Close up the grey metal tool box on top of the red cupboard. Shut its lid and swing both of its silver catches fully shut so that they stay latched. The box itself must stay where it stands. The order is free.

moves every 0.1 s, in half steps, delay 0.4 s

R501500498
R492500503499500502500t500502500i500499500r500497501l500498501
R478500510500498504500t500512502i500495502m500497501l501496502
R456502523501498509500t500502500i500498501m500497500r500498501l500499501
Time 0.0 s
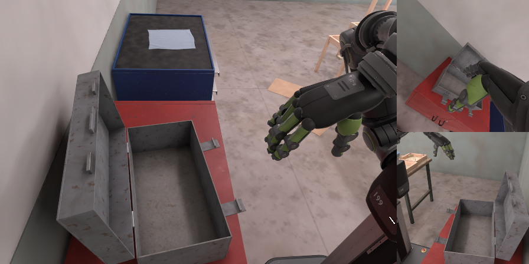C544 R548574320500600500400500492083t516498613i525600610m507602614r489602610l471598591e599561390

R436506534501498513500t500503500i500498501m500495500r500496501l500499501
R416508545499498517500i500498501r500494500l500499501
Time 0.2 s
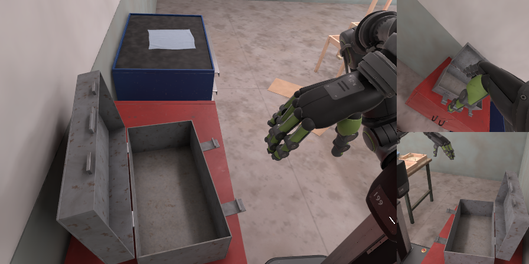C544 R548574320500600500400500492083t516498613i525600610m507602614r489601610l471597591e598561390

R403508550500496522500t500502499i500496501m500496499r500495500l501497502
R398510551499496523500t500507500i500496501m500496500r500498499l501497502
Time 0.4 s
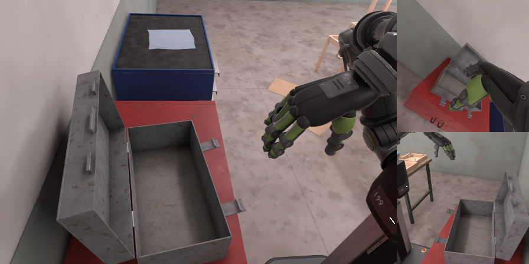C544 R544574322498600500400498491078t516504614i525597611m507600615r489599611l471595592e598562391

R397510550498498525500t500503500i500496501m500495500r500497499l500496502
R395510549497498527500t500504500i500493502m500494501r500495500
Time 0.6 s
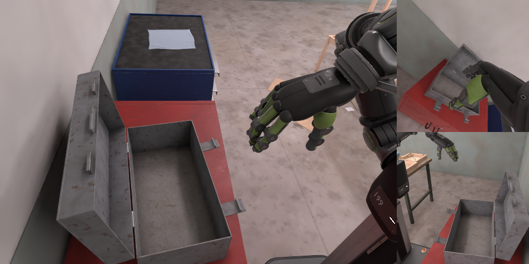C544 R536575326492600500401492491078t516503614i525597611m506597614r489596612l471595592e597564394

R394510546497500529500t500504500i500492502m500494500r500494500l500496502
R394510545496500531500t500509500i500491502r500494500l500496502
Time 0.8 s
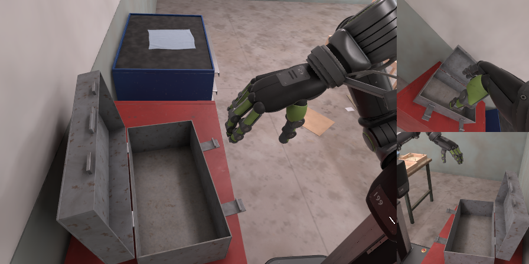C544 R528576330487599500401487490075t516504614i525595611m506596614r489593612l471593593e596565395

R393512544495500533500t500509500i500495501m500496500r500495500
R391512539494500534500t500503500i500496501m500495500r500495500l500496501
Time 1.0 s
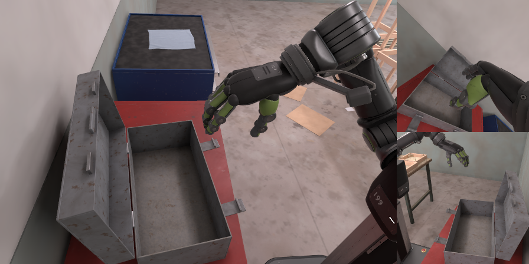C544 R518577335479598499403479489069t516508614i525593612m506593614r489592611l472591594e594568398

R388514533492500536500t500502500m500495500
R392516524492500536500t500503500m500495500
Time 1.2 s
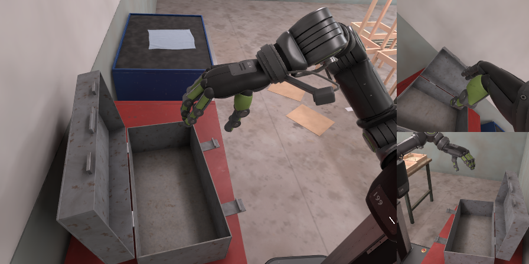C544 R507578339470595498405470489062t516510614i525587613m506589615r489588611l471589595e593570400

R398516516492500536500t500508499i500496500m500499500l500498501
R413514505491500531500t501519496i500492500m500496499
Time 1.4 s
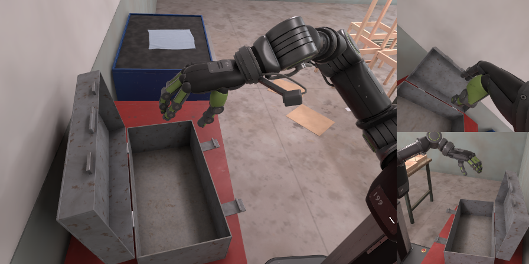C544 R497579344461592496409460489054t516515614i525583614m506587614r489585611l471587596e591573401

R432510497494502526500t500502500i500501500m500499500l500502500
R457506493495502517500t500496501i500506500l501499500
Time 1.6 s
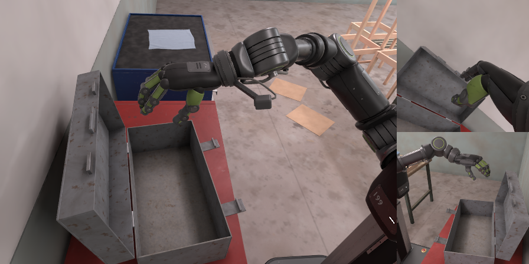C544 R486581347451587494414450491051t516515614i525581614m506584614r489583611l471584597e589576402

R482500492
hold
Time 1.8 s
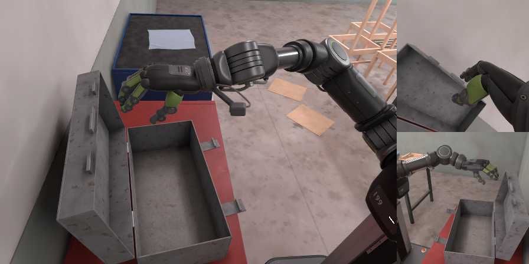C544 R473583349440579491421439492040t516523613i525576614m506583614r489583611l471584597e584580399

R503496497499500502500t500498500
hold
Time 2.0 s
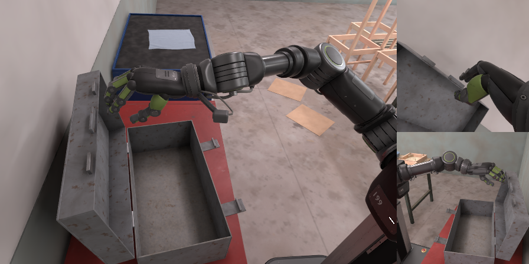C544 R468584349435576491425435494039t516524613i525577614m506581614r489583611l472584597e582581397

hold
hold
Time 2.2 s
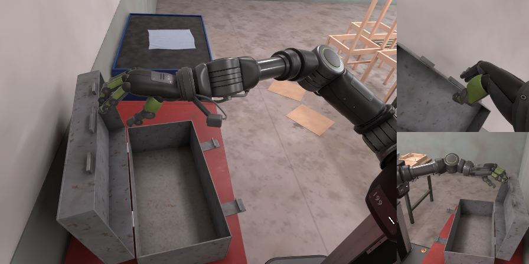C544 R467584348434575490425434494045t516520614i525581614m506582614r489583611l472581598e582581397

hold
R504496495
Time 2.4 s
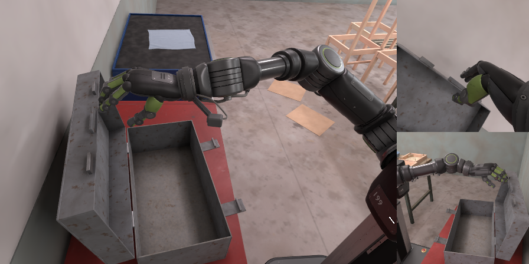C544 R468583348434574490426433494046t516519614i525581614m506582614r489583611l473580598e582581397

hold
R505496493
R504496495
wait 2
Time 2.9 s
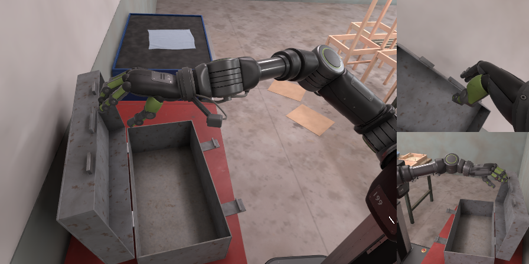C544 R467583348434574490426433494047t516519614i525581614m506582614r489583611l473580598e582581397

R490502494
R474506489
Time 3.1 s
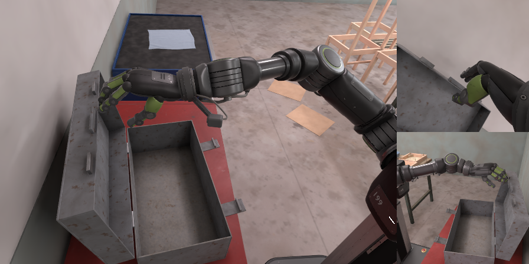C544 R468583348434574490426433494047t516519614i525581614m506582614r489583611l473580598e582581397

R460512486
R454516485
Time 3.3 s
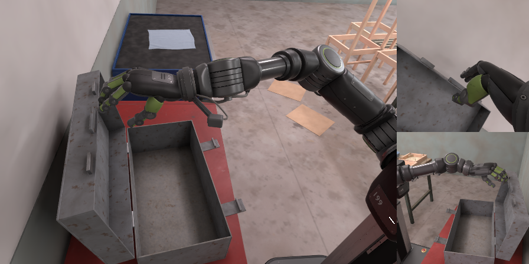C544 R468583348434574490426433494047t516519614i525581614m506582614r489583611l473580598e582581397

R456522486
R462528488
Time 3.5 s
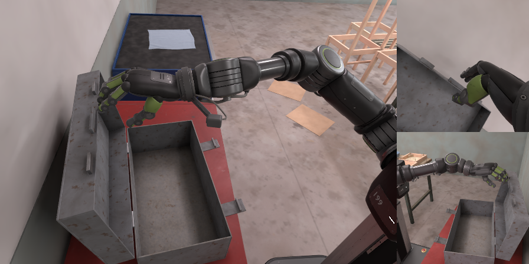C544 R466583348434574490426433494047t516519614i525581614m506582614r489583611l473580598e581581396

R477530493
R493530497t500501500i500499500m500499500r500499500l499502500
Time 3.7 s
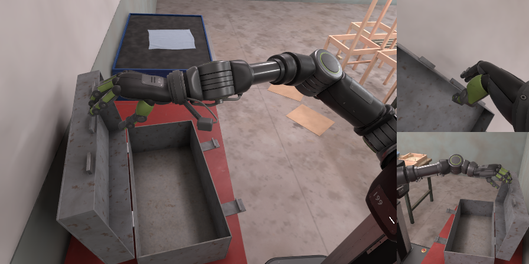C544 R462585346434575490426433494047t516519614i525581614m506582614r489583611l473580598e579582392

R513516501500498504500
R526504505t500502500i500498500m500498500r500497500l499500500
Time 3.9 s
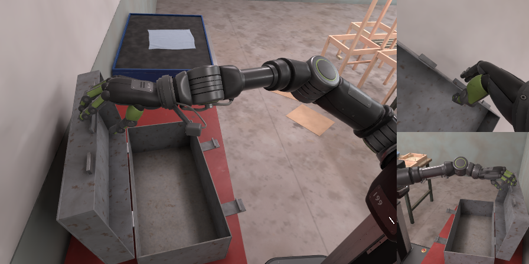C544 R457588345434575490425434494047t516519614i525581614m506582614r489583611l473580598e575585386

R539492510500496506500t500506499i500498500l500499500e519498553
R548490514499494508500t501513497i500494500m500497499r500494500l500499500
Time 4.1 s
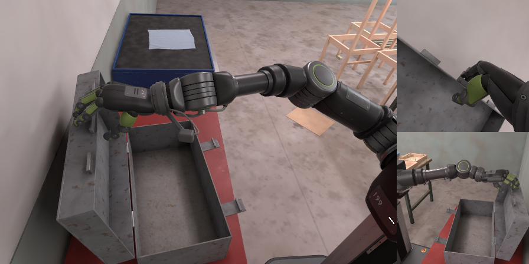C544 R455591345434575490426433494047t516519614i525581614m506582614r489583611l473580598e574586385

R558490516498492510500t502523494i499489500m500495499l500501500
R567492517497492512500t504531488i499483499m500492499l499502500
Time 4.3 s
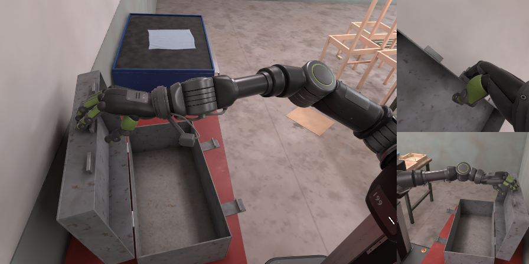C544 R456592345433574490427432493046t516519614i525581614m506581614r489582611l472583597e575586386

R570498519498490514500t503524490m500493499
R574506520498490514500t498483505i500503500m500501501r500501500l500495501
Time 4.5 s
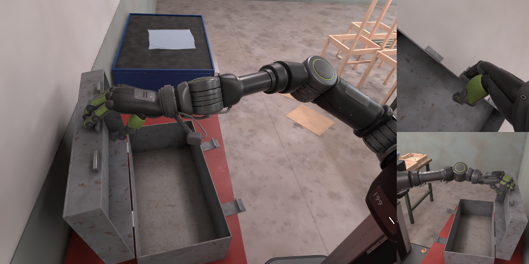C544 R461591346431572488429430492040t516524613i525580614m506580614r489579611l472582597e578586394

R573512522498490514500t498476506i501506500m500503501r500502500
R573516522496490514500t497474506m500502501r500501500l500495501
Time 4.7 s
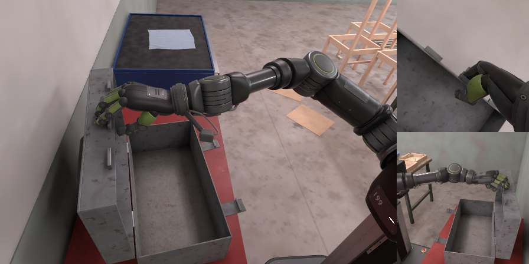C544 R465590347429569486431428491026t517535610i525576614m506577614r489577611l472583597e579586398

R571520521496490514500t499488502i501504500m500502500r500501500
R569524520497492512500t500497500i500504500m500502500r500502500l500503499
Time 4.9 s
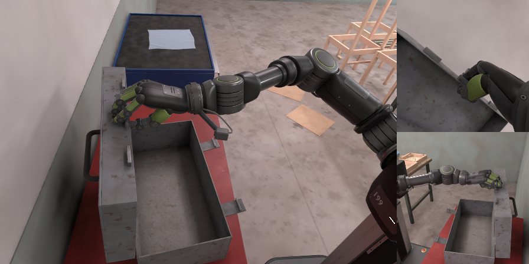C544 R474590350425564483437423489016t518542608i524573614m506575614r489576611l472583597e586589409

R568526520497494512500t500500499m500504500r500504500
R568530520496494514500t500500499i499501500m500502500r500503500l500506499
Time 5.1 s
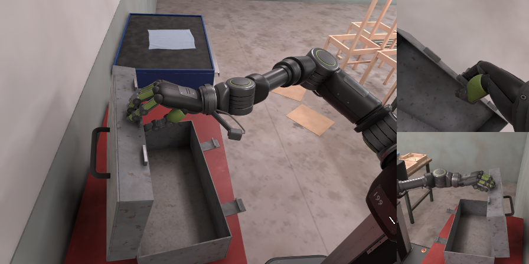C544 R479591352423561481440421488033t517527613i525577614m506577614r489577611l472578598e588590412

R568532520496494514500t500496500i500503500m500505500r500506500
R564538518496494514500t500498500i500501500m500502500r500503500l499506499
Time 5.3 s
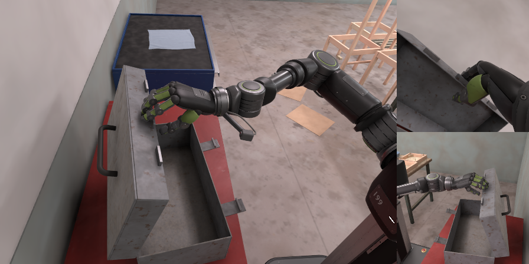C544 R486593354421557478444418488043t516519614i525579614m506578614r489577611l472576599e593595418

R558544516496494514500t500493500i500506499m500507500r500507500l499507498
R552552515496494514500t501500500i500502500m500502500r500502500l499503499
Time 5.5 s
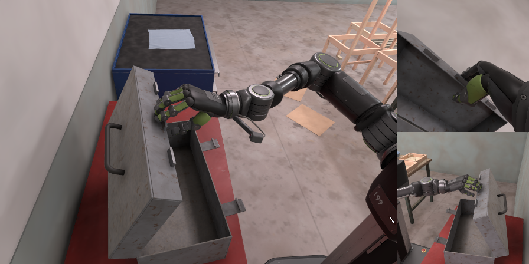C544 R492596356419554476448416488044t516520613i525581614m506580614r489579611l473577599e598599423

R547558513497496512500t500495500i500507499m500507500r500506500l499506498
R543562511498496510500t501500500i500503500m500502500r500501500l500503499
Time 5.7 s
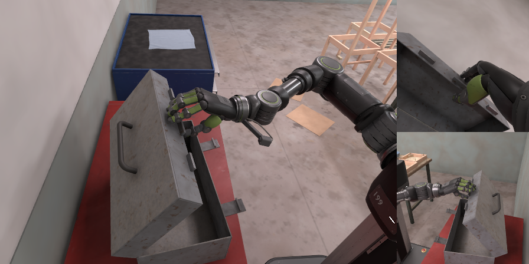C544 R499599358417549474452413488047t516518613i525582614m506582614r489582611l473581598e603603427

R540562508498496510500t500495500i500507499m500507500r500506500l499508497
R536566508499496508500t500499500i500503500m500502500r500503500l500504499
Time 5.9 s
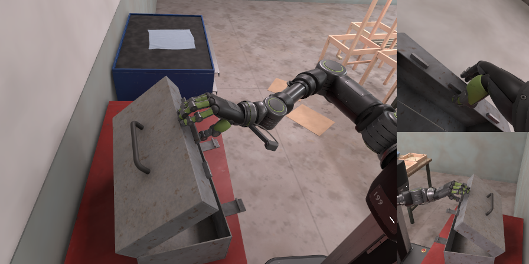C544 R505604360415544471458410488055t516513613i525583614m506585615r489586611l472584597e611609430

R528562505497498507500t500494500i500507499m500507500r500508500l499506497
R521556502498498506500r500505500
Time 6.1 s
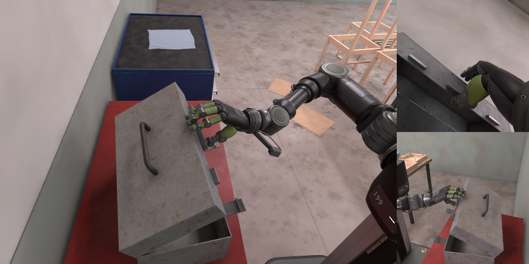C544 R509609361414541470460409489059t516511613i525586613m506587615r489587611l472584597e614610431

R514544502498498504500
R511536500501498503500l501500500
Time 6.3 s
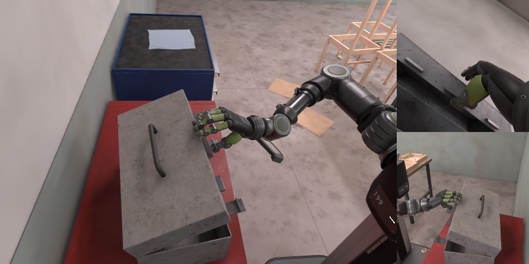C544 R513615362413538469464408489066t516507613i525589613m506589615r489589611l472588596e617612432

R506526500t500503500l501499501
R503518499t500504500
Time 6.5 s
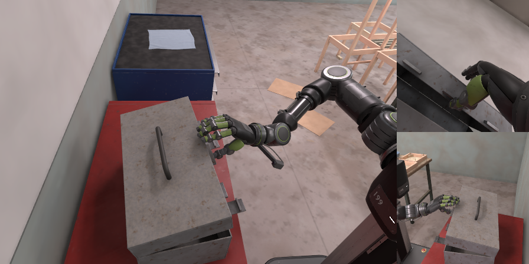C544 R516622362412535468466406490075t516502613i525592612m506593615r489595611l471591594e619613432

R501510498500500500500t500506500l500501500
R501506498
